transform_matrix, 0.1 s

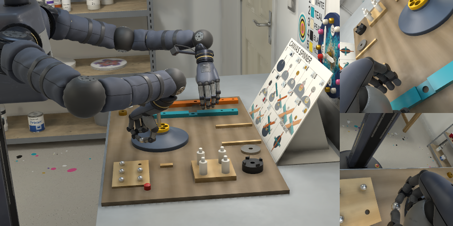R 392 -202 922, -1 -2 -100, -74 68 0, 4, tips 18 33 106, 18 60 108, 6 45 65, -10 41 58, -22 41 52. L 607 140 908, 4 0 -100, 4 100 0, 40, tips 15 -19 124, 21 -74 126, 4 -74 125, -12 -75 122, -27 -77 109. Base. Camera 409 -1687 1569, 4 93 -35, 100 -6 -4
right matrix: -0.677 -0.735 -0.012 0.392 -0.735 0.678 -0.016 -0.202 0.020 -0.002 -1.000 0.922; gripper: 0.004; thumb: 0.018 0.033 0.106; index: 0.018 0.060 0.108; middle: 0.006 0.045 0.065; ring: -0.010 0.041 0.058; little: -0.022 0.041 0.052
left matrix: -0.998 0.044 0.042 0.607 0.044 0.999 0.003 0.140 -0.042 0.005 -0.999 0.908; gripper: 0.040; thumb: 0.015 -0.019 0.124; index: 0.021 -0.074 0.126; middle: 0.004 -0.074 0.125; ring: -0.012 -0.075 0.122; little: -0.027 -0.077 0.109
base: 0.000 0.000 0.000

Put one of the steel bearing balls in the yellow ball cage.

right matrix: -0.646 -0.762 -0.034 0.408 -0.761 0.647 -0.041 -0.161 0.053 -0.001 -0.999 0.956; gripper: 0.000; thumb: 0.018 0.036 0.105; index: 0.018 0.056 0.106; middle: 0.006 0.044 0.065; little: -0.021 0.041 0.052
left matrix: -0.998 0.044 0.041 0.608 0.044 0.999 0.002 0.141 -0.041 0.004 -0.999 0.907; index: 0.021 -0.075 0.126; middle: 0.004 -0.075 0.125
